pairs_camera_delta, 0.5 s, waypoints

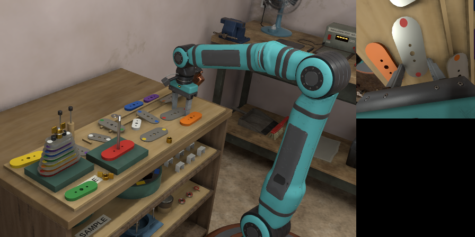R 10 -36 1675, -10 88 47, -72 -39 58, 58. Camera 772, 10 -88 -47

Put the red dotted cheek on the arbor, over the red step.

position x=-7 y=-19 z=-30 rotation rx=-0.2 ry=-0.5 rz=-0.4 grip=-8
